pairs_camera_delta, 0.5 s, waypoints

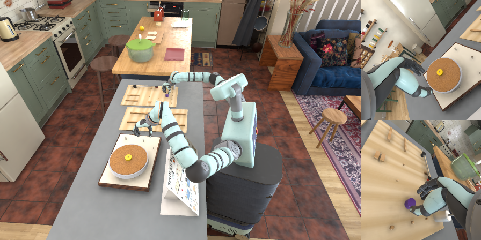R -111 -227 1782, -1 73 68, -76 -45 47, 35, tips 13 16 104, 20 63 105, 5 63 105. L -175 70 1055, -1 73 68, 99 9 -9, 43, tips 12 -12 104, 20 -67 105, 6 -67 105. Base. Camera 1089, 1 -74 -68

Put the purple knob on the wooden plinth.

R: position x=+0 y=+16 z=+13 grip=-1 thumb thumb_x=+0 thumb_y=+1 thumb_z=+0 index index_x=+0 index_y=-1 index_z=+0 middle middle_x=+0 middle_y=-1 middle_z=+0 | L: position x=+0 y=+0 z=+0 grip=-1 thumb thumb_x=+0 thumb_y=+0 thumb_z=+0 index index_x=+0 index_y=+0 index_z=+0 middle middle_x=+0 middle_y=+0 middle_z=+0
